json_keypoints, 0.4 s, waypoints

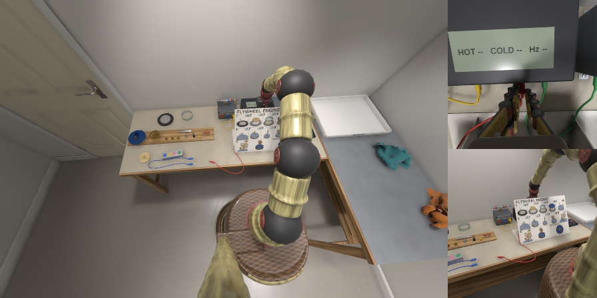R 731 -134 53, 1 0 -100, 0 -100 0, 10. Base. Camera 43 184 926, 45 -4 -89, -8 -100 0
{"arm": {"points": [730.3, -133.8, 173.3, 731.2, -118.6, 53.4, 731.2, -148.7, 53.3]}, "base": [0.0, 0.0, 0.000]}

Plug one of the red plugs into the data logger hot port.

{"arm": {"points": [736.7, -133.3, 173.4, 737.9, -123.2, 53.4, 737.9, -143.2, 53.4]}, "base": [0.1, 0.0, 0.000]}
